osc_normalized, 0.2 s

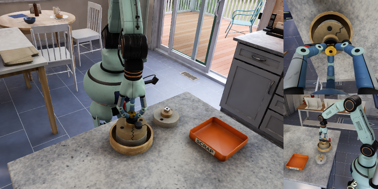R 442 -202 133, 0 0 -100, 81 -59 0, 24, tips 0 -20 147, 17 10 146, -17 10 146. Base. Camera 960 -570 617, -66 52 -53, 60 80 5

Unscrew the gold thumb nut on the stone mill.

[-0.002, 0.002, 0.001, 0.000, -0.001, 0.654, 0.87, 0.000, 0.000, 0.000, 0.000, 0.000, 0.000, 0.000, 0.000, 0.000, 0.000, 0.000, 0.000]
